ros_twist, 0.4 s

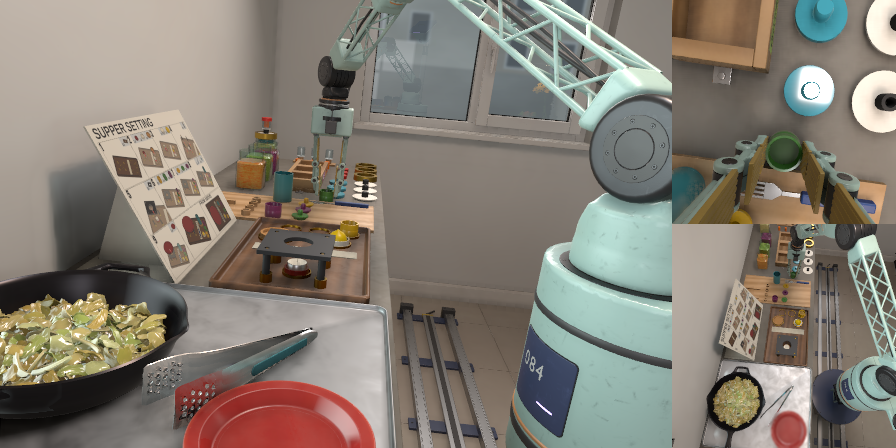R 318 -914 44, 0 0 -100, -97 24 0, 43. Base. Camera 596 599 385, -20 -94 -28, -98 18 9

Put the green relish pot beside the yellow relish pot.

twist: {linear: {x: 0.018, y: 0.081, z: 0.094}, angular: {x: 0.00, y: 0.00, z: 0.00}}
gripper: {position: 0.037}
cmd_vel: {linear: {x: 0.000, y: 0.000}, angular: {z: 0.000}}
